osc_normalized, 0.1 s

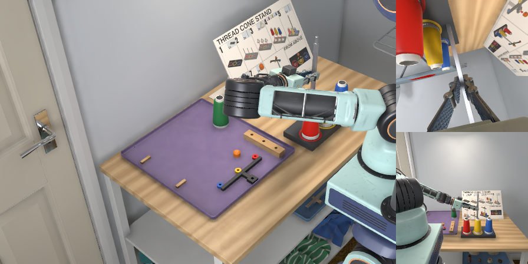R 458 -289 198, -1 -94 -33, 100 -1 -2, 11. Base. Camera -394 1028 1287, 56 -52 -65, -72 -69 -7

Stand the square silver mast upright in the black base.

[0.000, 0.000, -0.017, 0.000, 0.000, 0.000, 1.00, 0.000, 0.000, 0.000]
